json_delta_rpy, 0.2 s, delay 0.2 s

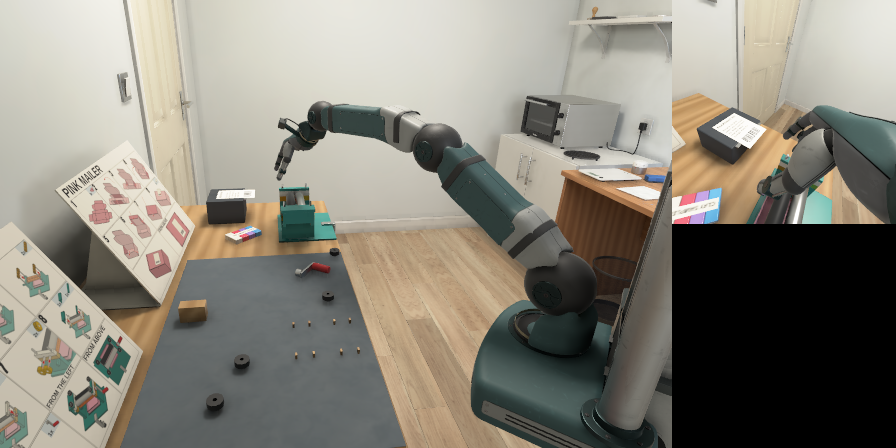R 841 -150 168, 33 31 -89, 72 -69 2, 49, tips 16 3 124, 16 91 125, 6 44 74. Base. Camera 19 776 527, 51 -76 -39, -83 -56 1

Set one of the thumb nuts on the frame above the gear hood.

{"arm": {"position": {"x": -1.2, "y": 47.1, "z": -0.2}, "rotation": {"roll": -1.7, "pitch": 0.4, "yaw": 5.0}, "grip": 0.34, "thumb": {"thumb_x": 0.2, "thumb_y": -2.8, "thumb_z": 0.1}, "index": {"index_x": 0.2, "index_y": 0.9, "index_z": -0.2}}}
